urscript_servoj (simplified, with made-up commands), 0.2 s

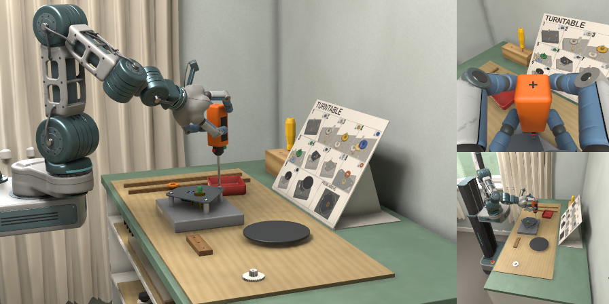R joints 67 -19 -7 141 -67 12 91, 507 -121 267, 75 51 -42, 15 -75 -65, 58, tips 0 -38 156, 39 0 157, 0 39 157, -37 0 157. Torso joints 581. Base. Camera -41 -1891 578, 30 93 -21, 95 -32 -2
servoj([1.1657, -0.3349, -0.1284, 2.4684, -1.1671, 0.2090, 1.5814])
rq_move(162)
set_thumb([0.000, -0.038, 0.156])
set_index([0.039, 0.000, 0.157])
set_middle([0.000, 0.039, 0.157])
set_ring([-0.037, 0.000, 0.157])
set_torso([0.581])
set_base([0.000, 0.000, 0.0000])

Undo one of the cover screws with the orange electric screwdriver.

servoj([1.1626, -0.3311, -0.1494, 2.4474, -1.1686, 0.2357, 1.6227])
rq_move(186)
set_thumb([0.000, -0.019, 0.150])
set_index([0.008, 0.001, 0.144])
set_middle([0.002, 0.008, 0.144])
set_ring([-0.008, 0.001, 0.144])
set_base([0.000, 0.000, 0.0003])
